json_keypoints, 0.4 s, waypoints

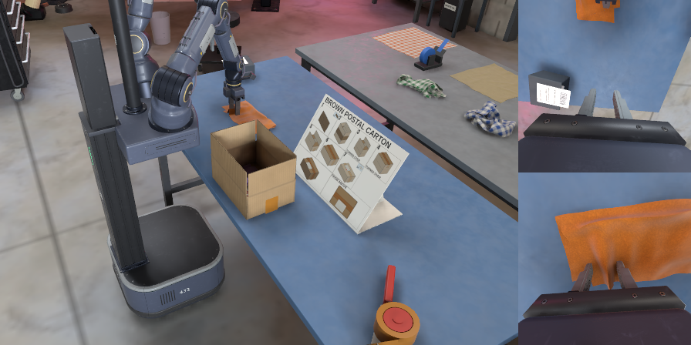R 417 75 14, 0 0 -100, 3 -100 0, 44. L 401 304 213, 1 0 -100, -100 0 -1, 31. Base. Camera -367 -1591 1083, 38 69 -61, 88 -47 1
{"right": {"points": [416.9, 75.1, 134.3, 416.0, 107.4, 14.4, 417.6, 43.4, 14.2]}, "left": {"points": [400.2, 304.6, 332.7, 375.6, 304.4, 212.5, 426.8, 304.6, 212.9]}, "base": [0.0, 0.0, 0.000]}

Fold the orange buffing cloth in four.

{"right": {"points": [417.3, 79.2, 131.6, 416.9, 114.7, 11.5, 418.7, 43.1, 11.7]}, "left": {"points": [400.4, 304.6, 332.6, 375.8, 304.5, 212.4, 427.0, 304.6, 212.9]}, "base": [0.0, -0.1, 0.000]}
